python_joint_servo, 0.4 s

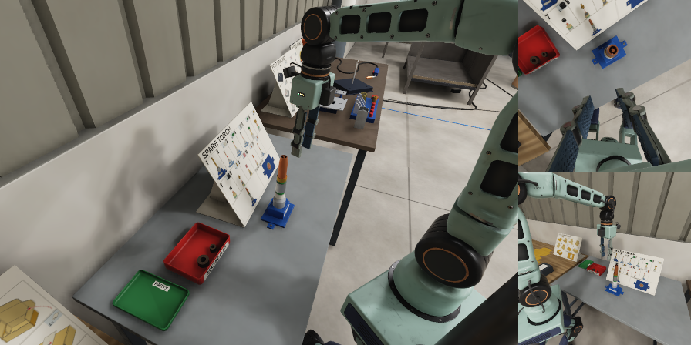R joints -14 0 0 101 0 78 -10, 407 91 345, 1 1 -100, 39 -92 0, 42. Torso joints 303. Base. Camera -54 491 721, 68 -40 -62, -49 -87 3
arm.servo_j([-0.238, 0.001, -0.006, 1.762, 0.004, 1.365, -0.167])
arm.gripper.move(0.042)
torso.move(0.303)
base.move(0.000, 0.000, 0.000)

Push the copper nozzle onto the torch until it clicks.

arm.servo_j([-0.241, -0.016, -0.003, 1.778, 0.006, 1.372, -0.162])
